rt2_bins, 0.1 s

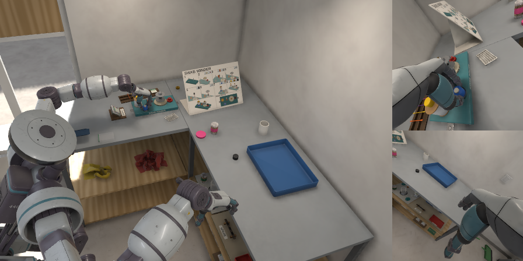R 661 -496 314, 0 0 -100, 100 0 0, 119, tips 21 -14 152, 30 130 154, 6 130 155. L 790 601 56, 1 0 -100, -98 -21 -1, 24, tips 21 -35 153, 34 -80 155, 9 -80 154. Base. Camera 212 -1084 1387, 38 65 -66, 88 -48 4

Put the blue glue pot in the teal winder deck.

0 128 128 128 128 128 128 0 128 128 128 128 128 128 128 128 128 128 128 128 128 128 128 200 128 130 128 128 127 128 128 127 128 128 128 128
